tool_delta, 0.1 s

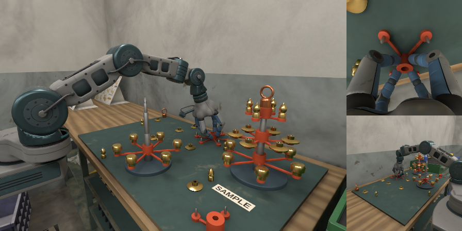R 169 297 780, 34 94 5, 55 -24 80, 28, tips 0 -23 156, 25 0 157, 0 25 157, -22 0 157. Base. Camera 339, 0 26 96, 100 1 0

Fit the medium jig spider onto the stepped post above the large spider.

R498498483500500499485t500519490i469500482m500469482r532500481 B500500500
